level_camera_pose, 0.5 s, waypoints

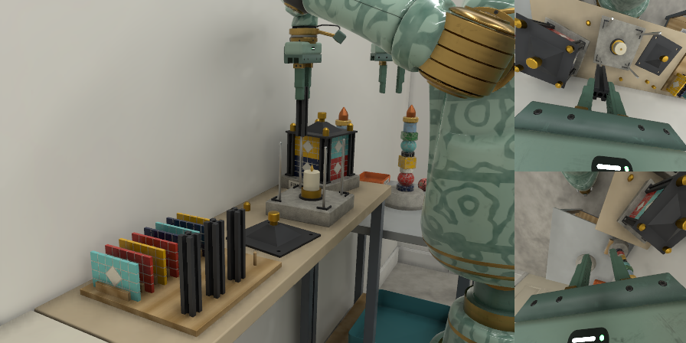R 361 106 1316, -1 100 0, -100 -1 -8, 34. L 109 107 1166, 0 100 0, -50 0 -86, 22. Base. Camera 379, 0 25 97, 100 0 0
R590527579499600500400499492034 L527527541500600500450500414022 B500500500

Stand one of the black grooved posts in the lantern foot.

L528546541500600500450500414000
